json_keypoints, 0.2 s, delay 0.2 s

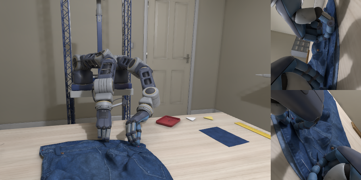R 950 -47 5, 1 0 -100, 99 -15 1, 0, tips 15 32 90, 16 43 92, 6 36 55, -8 35 49. L 1003 46 17, 55 -6 -83, -41 84 -34, 8, tips 13 -29 104, 18 -50 105, 3 -50 105, -10 -51 103. Camera 1581 -114 325, -95 26 -19, 26 97 1
{"right": {"points": [948.8, -47.4, 125.0, 939.8, -45.7, 4.9, 959.6, -48.8, 5.1], "thumb": [14.9, 32.1, 90.2], "index": [15.9, 43.2, 91.5], "middle": [5.8, 36.5, 54.9], "ring": [-8.4, 35.1, 48.8]}, "left": {"points": [936.7, 53.5, 117.1, 997.1, 58.1, 12.5, 1008.9, 34.1, 22.1], "thumb": [12.6, -28.7, 104.2], "index": [17.5, -49.9, 105.5], "middle": [3.3, -49.6, 105.4], "ring": [-10.4, -50.5, 102.5]}}

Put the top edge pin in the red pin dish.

{"right": {"points": [939.5, -66.5, 129.6, 930.4, -64.9, 9.5, 950.2, -68.0, 9.6], "thumb": [15.0, 35.9, 88.3], "index": [16.5, 39.3, 89.4], "middle": [5.8, 37.5, 53.9], "ring": [-8.3, 35.6, 48.3]}, "left": {"points": [936.0, 53.8, 113.3, 994.5, 60.9, 7.3, 1009.1, 31.5, 19.1], "thumb": [16.5, -22.2, 105.4], "index": [17.5, -50.5, 105.5], "middle": [3.3, -49.6, 104.9]}}
